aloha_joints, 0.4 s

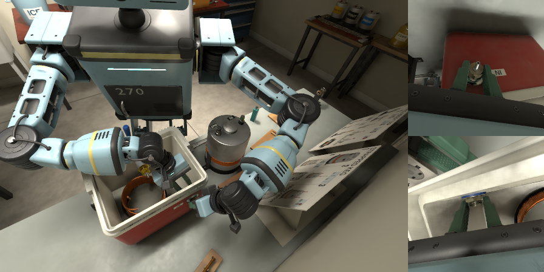R joints 96 7 -95 103 60 -62 77, 391 141 901, 16 45 -88, 44 -83 -35, 28. L joints 100 47 -96 94 117 -71 -117, 446 175 899, -31 -48 -82, 47 -83 30, 25. Torso joints 456. Base. Camera 703 146 1542, -64 9 -76, 7 100 6
[1.745, 0.823, -1.683, 1.637, 2.050, -1.231, -2.049, 0.23, 1.667, 0.118, -1.650, 1.801, 1.043, -1.083, 1.343, 0.25, 0.456, 0.000, 0.000, 0.000]

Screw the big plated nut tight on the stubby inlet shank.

[1.742, 0.822, -1.684, 1.635, 2.050, -1.229, -2.050, 0.11, 1.576, 0.211, -1.592, 1.811, 1.083, -0.913, 1.281, 0.17, 0.456, 0.000, 0.000, 0.000]
